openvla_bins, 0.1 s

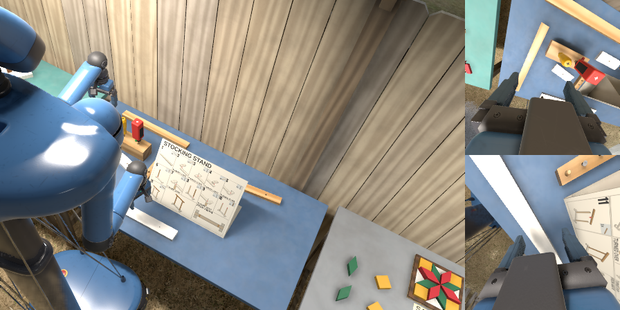R -403 196 1649, -15 62 77, 68 -51 53, 77. L -574 -239 1700, -15 62 77, 95 30 -5, 94. Base. Camera 1544, 15 -62 -77

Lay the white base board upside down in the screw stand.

124 136 127 131 117 114 209 128 128 128 128 128 128 255 128 128 128
